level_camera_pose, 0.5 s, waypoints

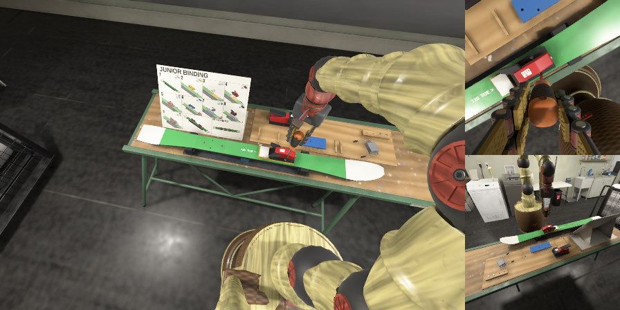R 234 620 391, 1 100 -2, 78 -2 -63, 31. Base. Camera 870, 0 89 46, 100 0 0
R559655348501600498578498437031 B500500500

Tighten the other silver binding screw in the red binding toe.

R558655348502600500589498546022
